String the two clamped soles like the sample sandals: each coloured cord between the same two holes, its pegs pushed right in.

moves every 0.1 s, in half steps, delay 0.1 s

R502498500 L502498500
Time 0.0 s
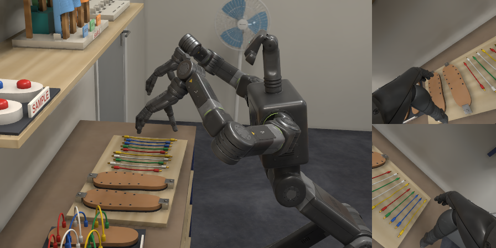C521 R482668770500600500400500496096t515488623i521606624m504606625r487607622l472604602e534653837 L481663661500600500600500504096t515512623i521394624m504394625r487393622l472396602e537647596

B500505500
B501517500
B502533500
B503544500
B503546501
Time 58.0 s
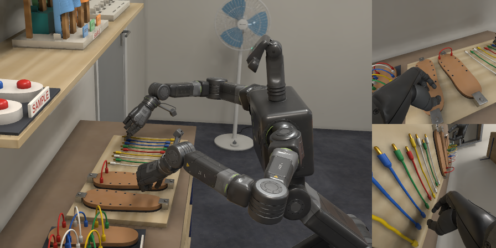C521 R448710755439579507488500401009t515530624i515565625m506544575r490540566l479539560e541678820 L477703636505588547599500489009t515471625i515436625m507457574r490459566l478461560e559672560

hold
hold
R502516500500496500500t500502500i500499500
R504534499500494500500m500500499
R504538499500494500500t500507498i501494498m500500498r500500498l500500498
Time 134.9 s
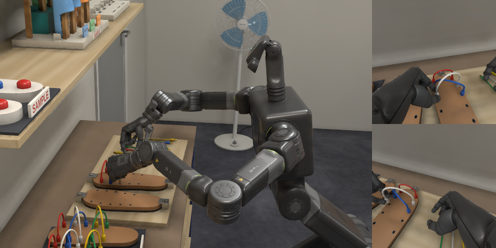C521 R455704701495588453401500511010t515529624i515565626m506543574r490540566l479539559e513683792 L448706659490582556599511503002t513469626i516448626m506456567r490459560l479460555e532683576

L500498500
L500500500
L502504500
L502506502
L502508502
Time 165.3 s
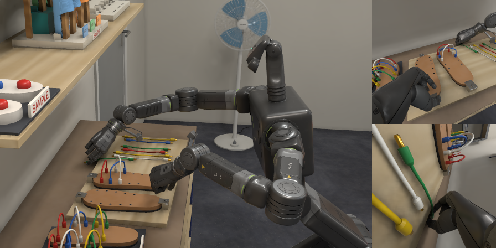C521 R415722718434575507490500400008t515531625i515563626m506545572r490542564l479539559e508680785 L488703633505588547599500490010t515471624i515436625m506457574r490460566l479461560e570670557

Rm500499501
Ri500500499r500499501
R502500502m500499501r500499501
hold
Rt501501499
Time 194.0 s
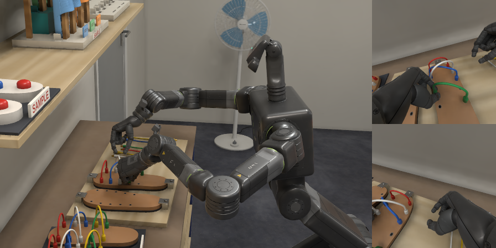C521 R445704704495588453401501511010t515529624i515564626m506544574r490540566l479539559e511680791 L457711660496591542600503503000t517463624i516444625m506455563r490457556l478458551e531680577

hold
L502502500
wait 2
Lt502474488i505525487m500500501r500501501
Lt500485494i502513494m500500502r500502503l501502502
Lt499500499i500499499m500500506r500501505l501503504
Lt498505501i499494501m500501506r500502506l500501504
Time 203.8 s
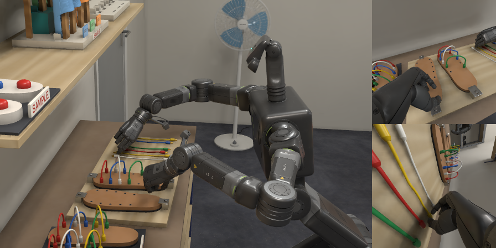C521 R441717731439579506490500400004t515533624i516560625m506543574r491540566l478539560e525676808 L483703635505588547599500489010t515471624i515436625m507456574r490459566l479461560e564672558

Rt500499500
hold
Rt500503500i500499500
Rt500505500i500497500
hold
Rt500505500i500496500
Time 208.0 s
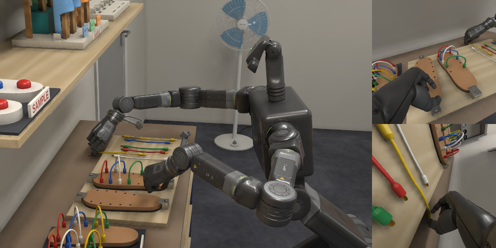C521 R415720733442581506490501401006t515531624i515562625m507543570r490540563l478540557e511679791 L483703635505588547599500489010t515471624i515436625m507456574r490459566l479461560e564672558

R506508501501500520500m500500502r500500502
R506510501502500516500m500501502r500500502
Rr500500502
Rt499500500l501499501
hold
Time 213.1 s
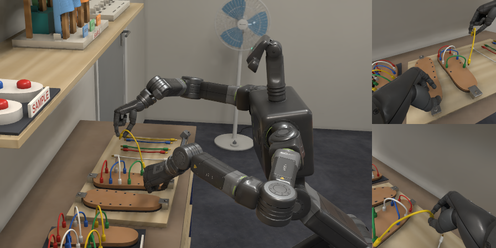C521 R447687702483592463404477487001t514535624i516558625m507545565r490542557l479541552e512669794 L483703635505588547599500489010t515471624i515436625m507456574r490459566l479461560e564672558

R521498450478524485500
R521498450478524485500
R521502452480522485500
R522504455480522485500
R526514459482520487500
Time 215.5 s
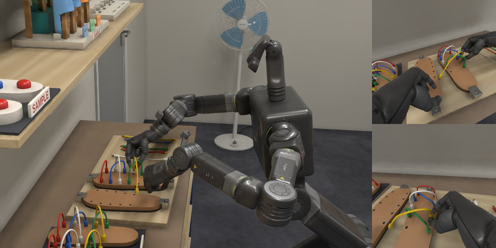C521 R460707680487580442403502524001t515535624i516558625m507545565r490542557l479541552e506684778 L483703635505588547599500489010t515471624i515436625m507456574r490459566l479461560e564672558

R498504500
R500508500e498500500
R502510500
R502510502
R502508502
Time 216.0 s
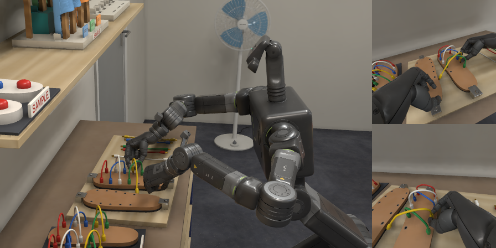C521 R459709680487580442403502524001t516535624i516558625m507545565r490542557l479541552e506685778 L483703635505588547599500489010t515471624i515436625m507456574r490459566l479461560e564673558

R502506502
hold
Rt500507498i501494498
Rt500508498i501493498m500500499r499500499
Rt500510497i501491497l500500499
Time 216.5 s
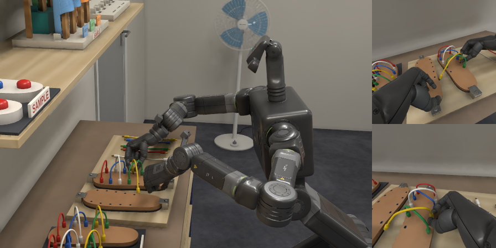C521 R459710680487580442403501524001t516535624i516558625m507545565r490542557l479541552e506685778 L483703634505588547599500489010t515471624i515436625m507456574r490459566l479461560e564672558

Rt500511497i501490497m500500498
Rt500512496i502489496r500501499
Rt500513496i502487496
R504502503498500502500t501521492i504480491
R505506505495500505500t502528488i505474487
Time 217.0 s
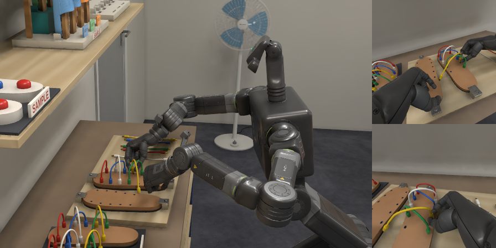C521 R459710680487580442403502524001t516536624i516558625m507545563r490543556l478541551e506685778 L483703635505588547599500489010t515471624i515436625m507456574r490459566l479461560e564673558

R507510505495500505500t502528487i503473486
R503512506t503529487
R503516504
R503518504
hold
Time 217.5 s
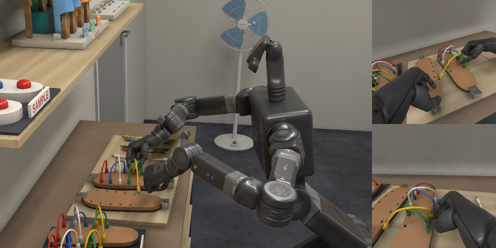C521 R460711680484578439403499524000t516536624i516557625m507545563r490543556l478541551e507688780 L483703634505588547599500489010t515471624i515436625m507456574r490459566l479461560e564672558

R505514507
R505512505
R508512501
R506512499
hold
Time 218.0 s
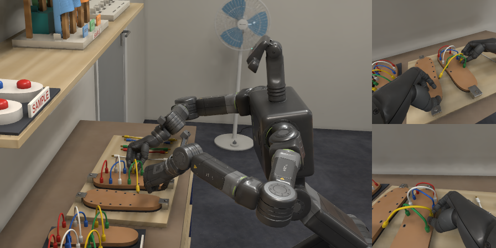C521 R460711680484578439403499524000t518537624i516557625m507545563r490543556l478541551e508688780 L483703635505588547599500489010t515471624i515436625m507456574r490459566l479461560e564673558

R502508500
R500504500
R498502500t500529487
R500502500
hold
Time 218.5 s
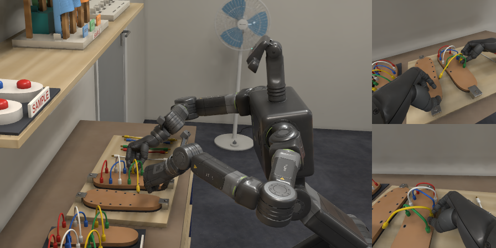C521 R459711680484578439403499524000t517536624i516557624m507545563r490543556l478541551e507688780 L483703635505588547599500489010t515471624i515436625m507456574r490459566l479461560e564673558

hold
hold
hold
Rt500525489i504477489
Rt500511496i502490496
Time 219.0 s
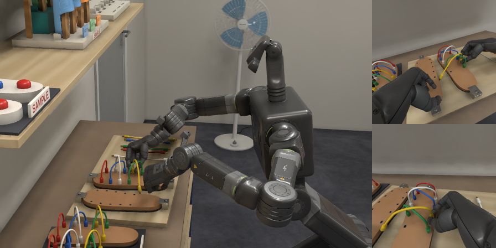C521 R459711680484578440403499524000t517536624i516557625m507545563r490543556l478541551e507688779 L483703635505588547599500489010t515471624i515436625m507456574r490459566l479461560e564673558

Rt500499500i499500500
Rt500499500i499501500
Rt500498500i499502500
Ri500502500
Rt500499500
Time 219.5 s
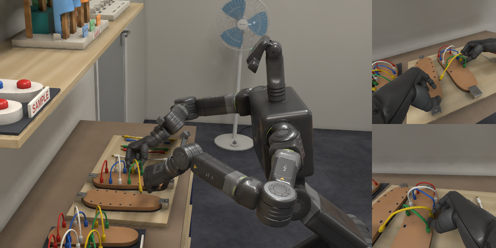C521 R459712680485578440403500524003t517534624i516559625m507545563r490543556l478541551e507688779 L483703634505588547599500489010t515471624i515436625m507456574r490459566l479461560e564673558

R502490500508500499500
R500482498521500495500i500499500e481462473
R501476496527502492500t500499500i500499500m500500501r500499501l500500501e475450460
R501476494529502492500t499499500i500501500m500499505r500498503l500500503e478452457
R503480496529500492500r500498503e480458457
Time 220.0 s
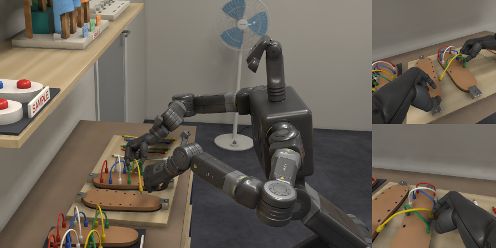C521 R459709680487585449403500525005t517533624i516559625m507545563r490543556l478541551e504682775 L483703635505588547599500489010t515471624i515436625m507456574r490459566l479461560e564672558

R503478496527498494500t499499500r500497503l500500503e484458457
R502484498519500494500i499501500m499500502r500498503l501498504
Rt499499500m499500502r500498503
Rr500501504l500499502
Rm500500502r500501504l500500502
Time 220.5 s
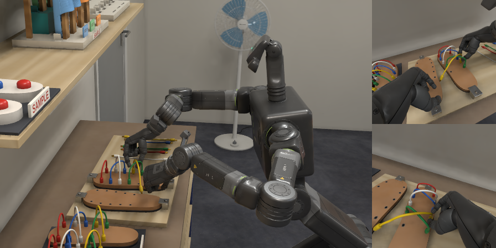C521 R459706679492594467403501525006t515532624i515561625m506544568r490539562l479540557e501674767 L483703634505588547599500489010t515471624i515436625m507456574r490459566l479461560e564672558

Rm500500502
Rm500500502
Rm500500502l501500501
R502500500t500499501m500500502r500500501
Rm500500502
Rm500500502l500499501
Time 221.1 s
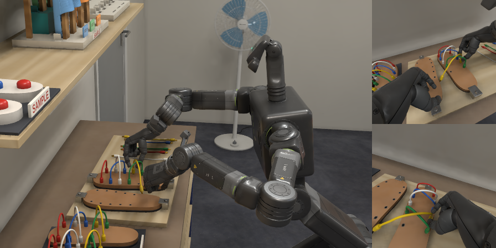C521 R459706679492594466403501525006t515531624i515562625m506543572r490540566l479540559e501674767 L483703635505588547599500489010t515471624i515436625m507456574r490459566l479461560e564672558

Rm500500502
hold
R502500502t500506499i500497500
Rt500507499
R504500503t500507499i500496500
Rt500505500i500496500
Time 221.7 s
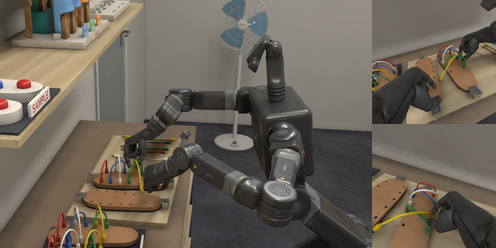C521 R459706679492594466403501525002t515535624i516560625m506543574r490540566l479539560e501674767 L483703635505588547599500489010t515471624i515436625m507456574r490459566l479461560e564672558

Ri500496500
R502498502t500503500i501496500
Rt500505500i501495500
Rt500506500i501494500
R502502502t500507499i501494499
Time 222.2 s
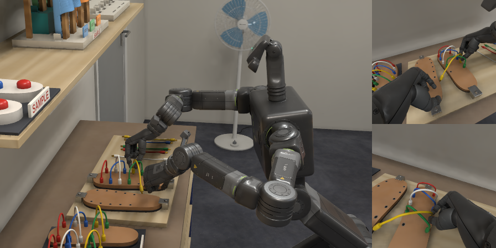C521 R460706679492594466403501525000t515539625i516556626m506543574r490540566l479539560e501674767 L483703635505588547599500489010t515471624i515436625m507456574r490459566l479461560e564672558

R501512504t500506498i501494498
R503520506t501517494i503483494m500500498r500501498l500501498
R503526506t501519493i503481493m500500497r500500497l501500497
R503530506t500512496i501487496m500500497l501500497
R501532504t498512496i499489496m500500497r500500497l500500498
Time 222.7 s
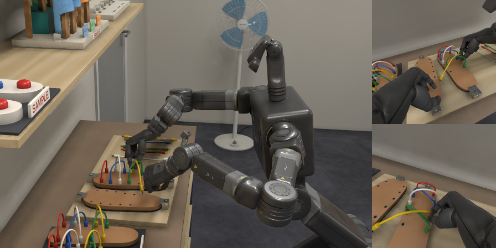C521 R460707680491593466403500525000t517539626i518555627m506543572r490540565l479539558e501675768 L483703635505588547599500489010t515471624i515436625m507456574r490459566l479461560e564672558

R499532504
R501526504r500501499l500501499
R503526506
R505526507
R507524505
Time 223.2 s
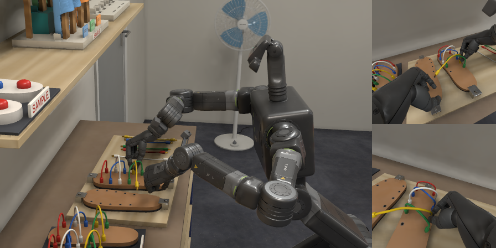C521 R460708680491593465403499525000t516539625i516555626m506543570r490541562l479540556e501676768 L483703634505588547599500489010t515471624i515436625m507456574r490459566l479461560e564672558

R508524503
R506526501
R504526499
R502524500
R500524502
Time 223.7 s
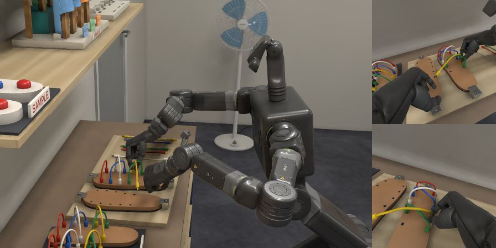C521 R460708680490593465403499525000t516539625i516555626m506543570r490541562l479540556e501676768 L483703635505588547599500489010t515471624i515436625m507456574r490459566l479461560e564672558

R500520502
R502510502
R502504502
R502504500
hold
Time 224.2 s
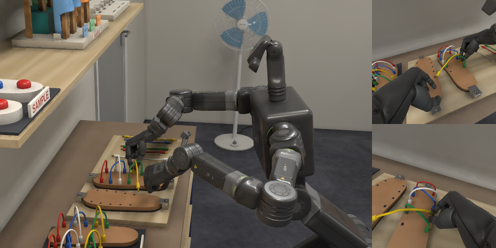C521 R460708680492594466403500525000t516539625i516555626m506543570r490541562l479540556e501676767 L483703635505588547599500489010t515471624i515436625m507456574r490459566l479461560e564672558

hold
hold
R502506502
hold
Rt500509497i501492497m500500501l500500501
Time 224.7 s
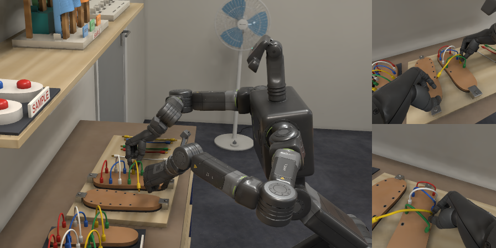C521 R460708680492594466403500525000t516539625i516555626m506543570r490541562l479540556e501676767 L483703635505588547599500489010t515471624i515436625m507456574r490459566l479461560e564672558

Rt500500499i500500499m500500503r500500502l500500502
Rt499492499i499507499m500500504r500499503l500499503
Rt499490499i499509499m500500504
Rt499490499i499509499r500500502
Ri499505500
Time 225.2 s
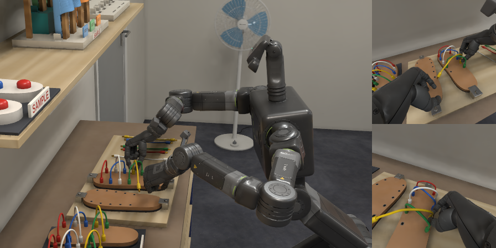C521 R460709680492594466403501525003t515534624i516560625m506543574r490540565l478539559e501676767 L483703634505588547599500489010t515471624i515436625m507456574r490459566l479461560e564672558

Ri500501500
Rt500497501
hold
hold
hold
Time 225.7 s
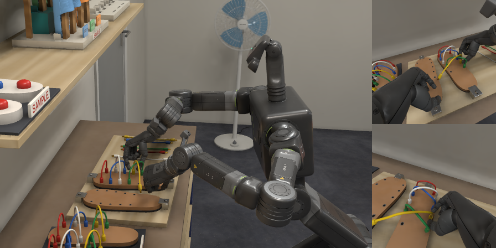C521 R460709680492594466403501525010t515529624i515564625m506543575r490540566l478539559e501676767 L483703635505588547599500489010t515471624i515436625m507456574r490459566l479461560e564672558

R503478504t501498500
R505460511
R509452523498498502500t501499500e503474523
R515464540496496501500t500501500e510482546
R522480563492492501500
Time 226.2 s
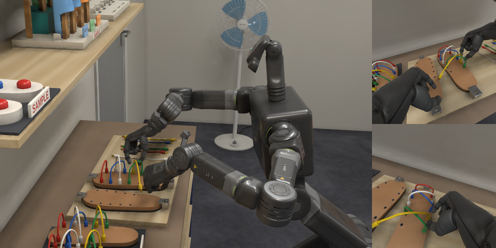C521 R460703682492594466403501524011t515527624i515564625m506543575r490540566l478539559e501673769 L483703634505588547599500489010t515471624i515436625m507456574r490459566l479461560e564672558

R527500580490488501500
R530510591488488502500t500501500
R534514593488488502500 L502498502498500500500
R531512583490488501500e566512598 L499496506490498499500
R524510564492490501500e558504576 L494492511480494497500
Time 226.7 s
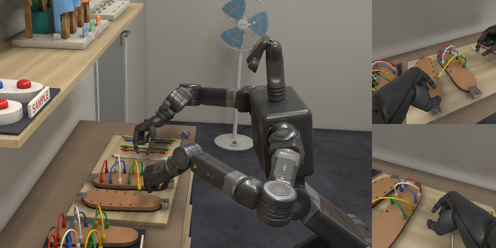C521 R467702701494590457401500515010t515529624i515564625m506543575r490540566l478539559e513677794 L483703635505588547599500489010t515471624i515436625m507456574r490459566l479461560e564672558

R513506536 L488488515472492498500e445492517
R506502513498498500500 L486488516468492498500
L486488516466490497500
L486490516464490497500
L485488518464490497500
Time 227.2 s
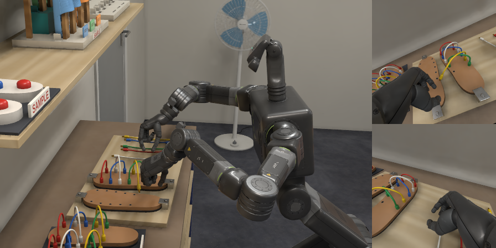C521 R471704709495588453401500511010t515529624i515564625m506543575r490540566l478539559e521677804 L480701637505597525600496497010t515471624i515436625m507456574r490459566l479461560e550671563

L487488518464490497500
L487488518466490497500
L485490518466490497500
L481494522466490497500
L476500525464490497500e430474569
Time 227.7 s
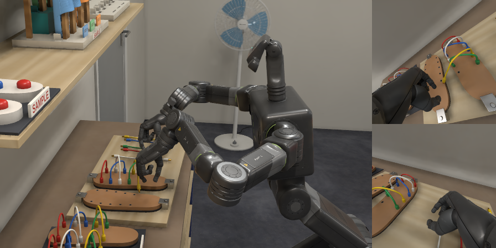C521 R471704710495588453401500511010t515529624i515564625m506543575r490540566l478539559e521677804 L476699640506600494600495507010t515471624i515436625m507456574r490459566l479461560e531667575

L472506528464490495500e434474574
L470510530466492495500e441470577
L472508528470492498500e452464572
R502498500 L477506523476494499500e466462560
L488504513486496500500e481476536
